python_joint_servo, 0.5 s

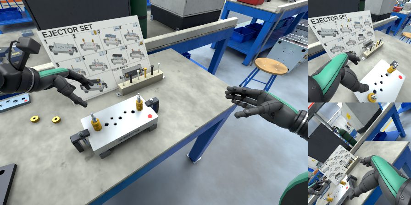R joints -30 16 52 135 100 -60 37, 355 -331 190, 43 88 -19, 88 -45 -13, 96, tips 15 -12 123, 21 106 124, 4 106 125, -13 107 122, -28 104 102. L joints 90 63 -86 114 80 -43 63, 517 95 158, -12 -59 -80, -99 9 9, 81, tips 15 -1 125, 23 -100 126, 6 -94 126, -10 -40 65, -21 -39 59. Torso joints 229. Base. Head -15 39. Camera 144 -22 479, 65 -20 -73, -26 -97 4
right.servo_j([-0.522, 0.278, 0.913, 2.360, 1.738, -1.041, 0.642])
right.gripper.move(0.096)
right.move_thumb(0.015, -0.012, 0.123)
right.move_index(0.021, 0.106, 0.124)
right.move_middle(0.004, 0.106, 0.125)
right.move_ring(-0.013, 0.107, 0.122)
right.move_little(-0.028, 0.104, 0.102)
left.servo_j([1.568, 1.098, -1.497, 1.995, 1.392, -0.743, 1.093])
left.gripper.move(0.081)
left.move_thumb(0.015, -0.001, 0.125)
left.move_index(0.023, -0.100, 0.126)
left.move_middle(0.006, -0.094, 0.126)
left.move_ring(-0.010, -0.040, 0.065)
left.move_little(-0.021, -0.039, 0.059)
torso.move(0.229)
base.move(0.000, 0.000, 0.000)
head.move(-0.261, 0.682)

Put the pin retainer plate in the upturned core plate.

right.servo_j([-0.522, 0.278, 0.912, 2.359, 1.737, -1.040, 0.641])
left.servo_j([1.567, 1.158, -1.493, 1.777, 1.396, -0.856, 0.875])
left.gripper.move(0.070)
left.move_thumb(0.015, -0.009, 0.126)
left.move_index(0.024, -0.095, 0.127)
left.move_middle(0.006, -0.090, 0.125)
left.move_ring(-0.010, -0.040, 0.064)
left.move_little(-0.021, -0.039, 0.057)
head.move(-0.261, 0.680)
